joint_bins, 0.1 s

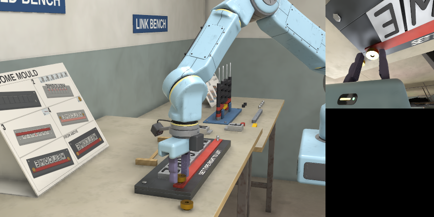R joints -40 51 18 87 -35 52 -113, 425 456 48, 1 0 -100, -25 -97 0, 38. Torso joints 524. Camera 148 1358 383, 34 -92 -19, -94 -34 0

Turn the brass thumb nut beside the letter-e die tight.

128 129 129 127 127 128 124 135 128
